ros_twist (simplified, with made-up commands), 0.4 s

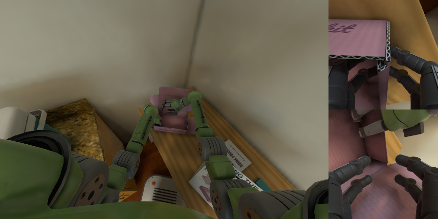R 597 80 143, 8 70 -71, 8 70 71, 38, tips 18 -27 146, 18 27 147, -18 27 147, -18 -27 147. L 537 150 26, 24 -4 -97, 0 100 -4, 14, tips 19 14 144, 18 -16 144, -18 -13 144, -18 13 144. Base. Camera 106 12 814, 59 10 -81, 16 -99 0

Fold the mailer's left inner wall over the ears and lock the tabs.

right_twist: {linear: {x: -0.002, y: 0.067, z: -0.015}, angular: {x: 0.00, y: 0.00, z: -0.02}}
right_gripper: {position: 0.023}
right_thumb: {thumb_x: 0.000, thumb_y: 0.009, thumb_z: 0.000}
right_index: {index_x: 0.000, index_y: -0.011, index_z: 0.000}
right_middle: {middle_x: 0.000, middle_y: -0.011, middle_z: 0.000}
right_ring: {ring_x: 0.000, ring_y: 0.011, ring_z: 0.000}
left_twist: {linear: {x: 0.000, y: 0.000, z: 0.000}, angular: {x: 0.00, y: 0.00, z: 0.00}}
left_gripper: {position: 0.012}
left_thumb: {thumb_x: 0.000, thumb_y: 0.000, thumb_z: 0.000}
left_index: {index_x: 0.000, index_y: 0.000, index_z: 0.000}
left_middle: {middle_x: 0.000, middle_y: 0.000, middle_z: 0.000}
left_ring: {ring_x: 0.000, ring_y: 0.000, ring_z: 0.000}
cmd_vel: {linear: {x: 0.000, y: 0.000}, angular: {z: 0.000}}
